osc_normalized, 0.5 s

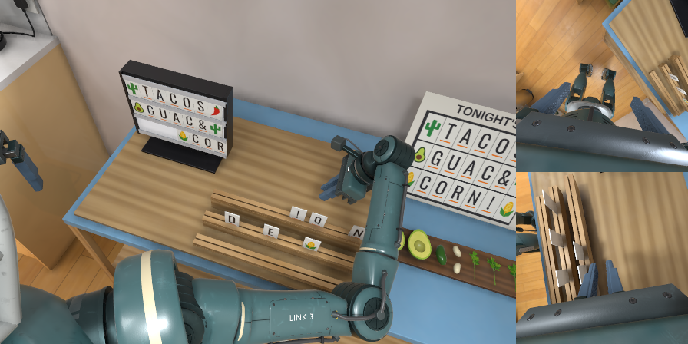R 285 -615 145, 27 37 -89, 81 -58 1, 16. L 289 -7 379, 0 0 -100, 0 -100 0, 110. Base. Camera -98 -272 832, 56 -23 -80, -30 -95 7

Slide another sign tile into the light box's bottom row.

[-0.568, -0.383, 0.047, 0.000, 0.000, 0.000, 0.70, 0.000, 0.000, 0.000, 0.000, 0.000, 0.000, -1.00, 0.000, 0.000, 0.000]
